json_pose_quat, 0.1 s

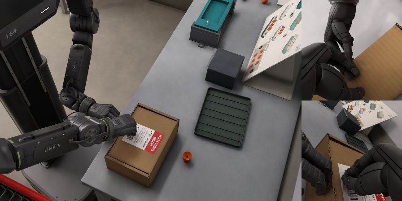R 435 20 97, 9 24 -97, 33 91 26, 0, tips 14 41 103, 19 45 106, 6 38 103, -8 36 47, -18 35 43. L 390 15 59, 83 8 -56, -56 -5 -83, 19, tips 13 -23 104, 20 -55 105, 5 -55 105, -9 -34 55, -18 -33 50. Base. Camera 797 -353 989, -34 46 -82, 80 60 0
{"right": {"position": [0.435, 0.020, 0.097], "rotation": [0.023, 0.171, 0.977, 0.128], "gripper": 0.000, "thumb": [0.014, 0.041, 0.103], "index": [0.019, 0.045, 0.106], "middle": [0.006, 0.038, 0.103], "ring": [-0.008, 0.036, 0.047], "little": [-0.018, 0.035, 0.043]}, "left": {"position": [0.390, 0.015, 0.059], "rotation": [0.348, -0.654, 0.593, -0.315], "gripper": 0.019, "thumb": [0.013, -0.023, 0.104], "index": [0.020, -0.055, 0.105], "middle": [0.005, -0.055, 0.105], "ring": [-0.009, -0.034, 0.055], "little": [-0.018, -0.033, 0.050]}, "base": [0.000, 0.000, 0.000]}

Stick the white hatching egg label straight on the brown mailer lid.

{"right": {"position": [0.449, 0.027, 0.107], "rotation": [0.021, 0.171, 0.977, 0.128], "thumb": [0.015, 0.058, 0.093], "index": [0.016, 0.030, 0.100], "middle": [0.004, 0.032, 0.100], "little": [-0.019, 0.035, 0.043]}, "left": {"gripper": 0.020, "index": [0.020, -0.054, 0.105], "ring": [-0.009, -0.034, 0.054], "little": [-0.018, -0.033, 0.049]}}
